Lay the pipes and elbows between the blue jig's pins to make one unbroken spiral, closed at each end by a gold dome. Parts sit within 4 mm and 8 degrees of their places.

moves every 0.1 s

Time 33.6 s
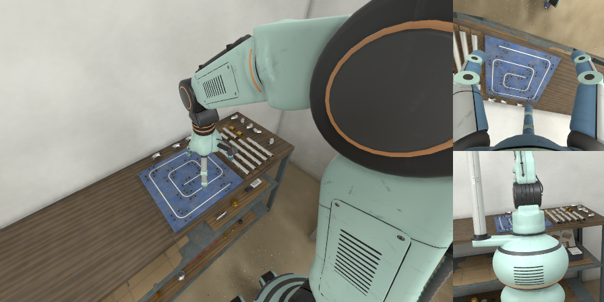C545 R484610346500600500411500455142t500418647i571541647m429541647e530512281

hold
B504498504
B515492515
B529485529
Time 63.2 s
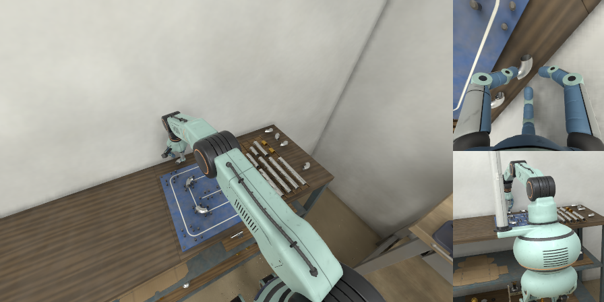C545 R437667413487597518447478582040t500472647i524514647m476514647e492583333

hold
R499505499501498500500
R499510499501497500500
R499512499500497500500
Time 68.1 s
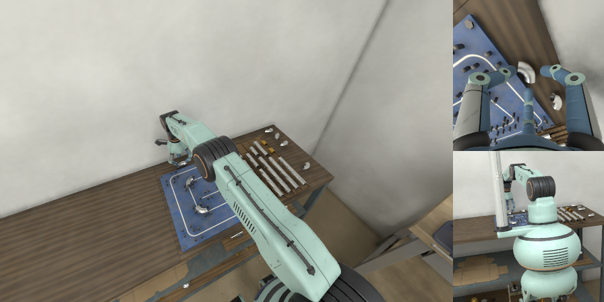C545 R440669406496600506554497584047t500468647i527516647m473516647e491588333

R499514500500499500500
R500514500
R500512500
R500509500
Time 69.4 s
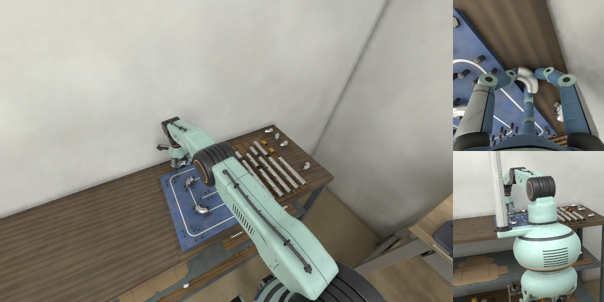C545 R440676406496600506553497585028t500478648i518511647m480512648e491594334

Rt500505496i495497495m508494494
Rt500506496i493496495m509493494
Rt500508497i494496497m509493496
Ri494497499
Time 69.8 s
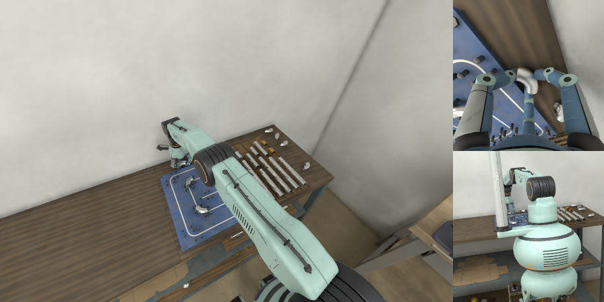C545 R440676406496600506553497585027t500478646i517510645m481512646e491594333

Rm509492497
Rm509492496
R500499500t500508497i493496497m510491495
R500495500i492495496m510493495
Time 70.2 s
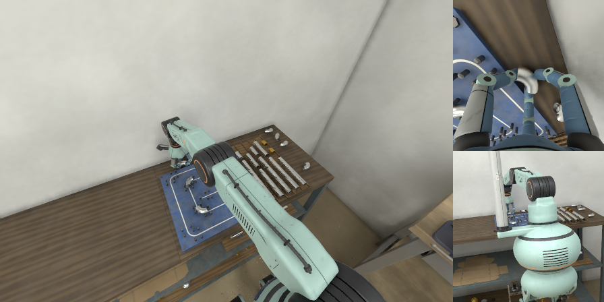C545 R440676406496600506553497585026t500478646i517510646m481512647e491593333

R500489500
R499483499500499500500t500508497m511494495
R499478496500497500500
R497475491499492499500t500509497m511493495
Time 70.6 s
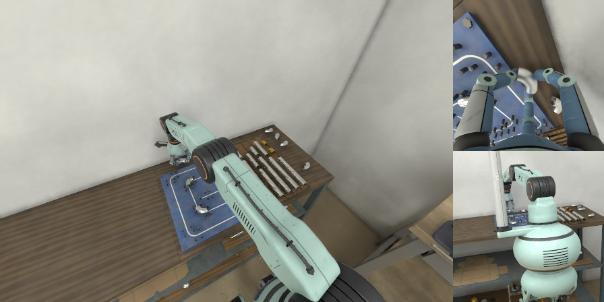C545 R439669406496600506551497586025t500479646i516510646m481512647e491587333

R494477486499487498500
R491486480499482498500
R490495476499478498500i492494496m512492494
R490500473498476498500
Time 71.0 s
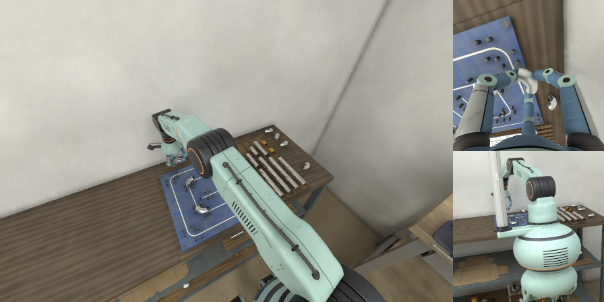C545 R436663397497600504527497596025t500479647i516510646m481512647e489578329

R489501473498476498500t500509496
R489504475498477498500
R491507478498480498500
R494507484499486499500
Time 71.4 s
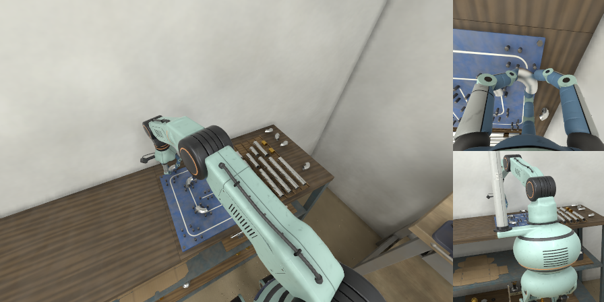C545 R432665386499600501493499600025t500479646i516510646m481512647e486573325

R496506490499491500500
R498503495
hold
R500500500500500500500
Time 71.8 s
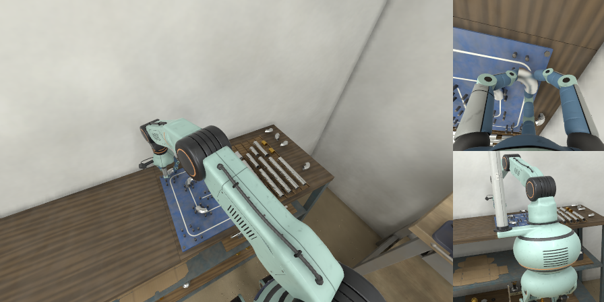C545 R430666383499600500485500599025t500479646i516510646m481512647e485573324

hold
R500501500500499500500
R500504500500496500500
R500508500500494500500
R500511501500496500500
